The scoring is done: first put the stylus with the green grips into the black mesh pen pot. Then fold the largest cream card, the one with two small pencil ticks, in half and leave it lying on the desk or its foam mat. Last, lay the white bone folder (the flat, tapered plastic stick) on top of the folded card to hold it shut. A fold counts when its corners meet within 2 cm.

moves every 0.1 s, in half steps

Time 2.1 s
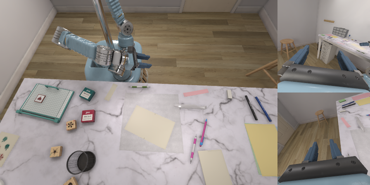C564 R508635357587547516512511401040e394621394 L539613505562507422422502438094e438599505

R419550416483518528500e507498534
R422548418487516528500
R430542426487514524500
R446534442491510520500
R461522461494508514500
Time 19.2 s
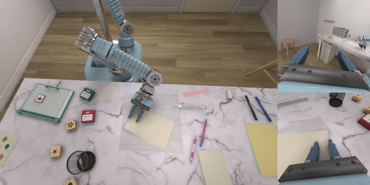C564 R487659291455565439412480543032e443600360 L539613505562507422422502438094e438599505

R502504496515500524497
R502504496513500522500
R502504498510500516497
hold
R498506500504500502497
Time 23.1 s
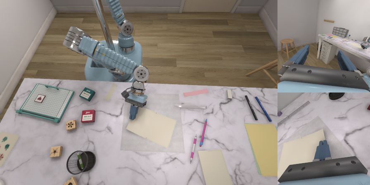C564 R486660291479566428411518543001e428602365 L539613505562507422422502438094e438599505

hold
hold
hold
R500482498
R502462498498502496500
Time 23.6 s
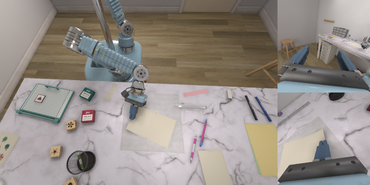C564 R486658291479566428411518542001e427602365 L539613505562507422422502438094e438599505

R508438496496502492500
R510420494496500490500
R518404491494500490500
R520398489494500490500
R528394487494500490500
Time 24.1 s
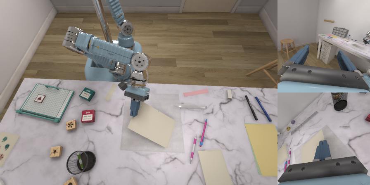C564 R490637289484565426413527542001e426603366 L539613505562507422422502438094e438599505

R530392487494498490500
R534400487498490502500
R536410489504480516500
R540424491507472530500
R540436495509466536500
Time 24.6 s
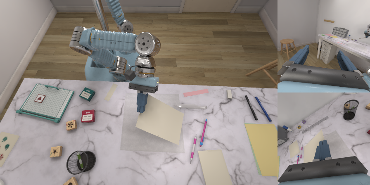C564 R499615287488566426406517530001e436600363 L539613505562507422422502438094e438599505

R538452497509468540500
R534460497507470544500
R534470497505472546500
R530478497503474546500
R528482499501476546500
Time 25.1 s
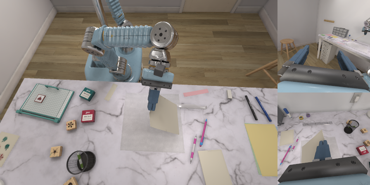C564 R507607286482565426402482508001e450599360 L539613505562507422422502438094e438599505

R526484499499478546500
R526484501499478544500
R522486501501480540500
R516490500501484532500
R510492500499490520500
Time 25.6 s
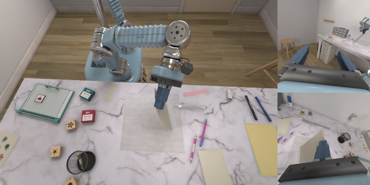C564 R513604286473557422416447490001e459599358 L539613505562507422422502438094e438599505

R504494500500496510500
hold
hold
hold
hold
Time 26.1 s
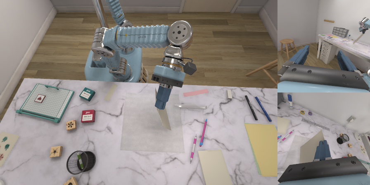C564 R514604286473556422417445489001e460599358 L539613505562507422422502438094e438599505

hold
hold
R504500502498498508500
R508502502498498516500
R516504504495500528500
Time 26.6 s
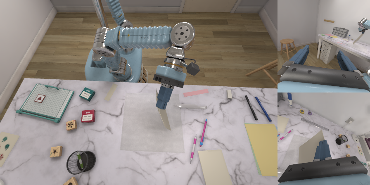C564 R515605286469554421421439489001e461599358 L539613505562507422422502438094e438599505

R518504505495500534500
R522506507495500538500
R520506505495500536500
R518508505495500532500
R514512504495500526500
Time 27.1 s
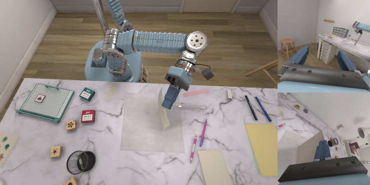C564 R520607287455539419443418492001e471600357 L539613505562507422422502438094e438599505

R514518504497500518500
R516522502498500510500
R528516505498500508500
R542508507498500510500
R544502507500500512500
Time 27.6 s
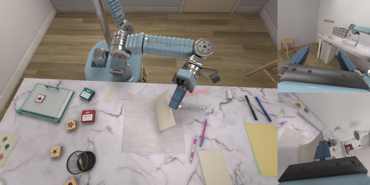C564 R528611288452532419451413494001e478602357 L539613505562507422422502438094e438599505

R536502505500500510512
R520500503
hold
hold
R496498500500498500511
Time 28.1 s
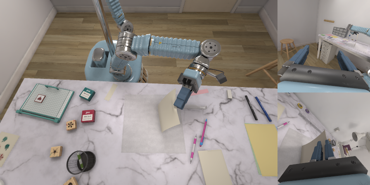C564 R532612289451531419454411494020e484604357 L539613505562507422422502438094e438599505

R492500500500498496500
R488504500500500494508
R486510500
R486518500500500502500
R490524500500500504500
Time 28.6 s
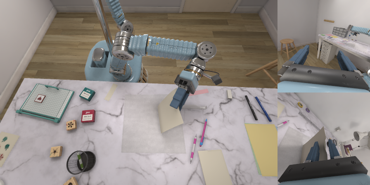C564 R529615288451531418454412494032e481603357 L539613505562507422422502438094e438599505

R490528498500500506500
R488528498500500510500
R482526497498500514503
R476530497497500520500
R470536497497500524500
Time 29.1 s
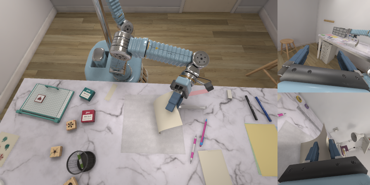C564 R526622288449525418462407495035e479603356 L539613505562507422422502438094e438599505

R468542497497500522500
R470544497497500518504
R472546497
R474546497500502504500
R478538497
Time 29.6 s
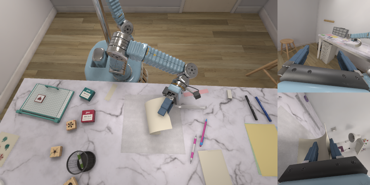C564 R519635287446516418475403497039e476602355 L539613505562507422422502438094e438599505

R484530500
hold
R496504500
R498498500
hold
R498496502500500498500
